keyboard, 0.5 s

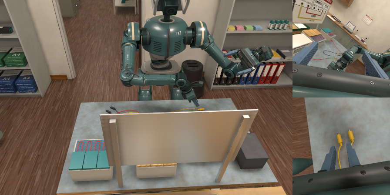R 316 844 966, 56 83 2, 6 -1 -100, 26. L 441 547 924, -92 9 -37, -38 -37 85, 110. Base. Camera 913, 1 64 77, 100 -1 0

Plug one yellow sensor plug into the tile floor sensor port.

R> d36 f43 w6 q5
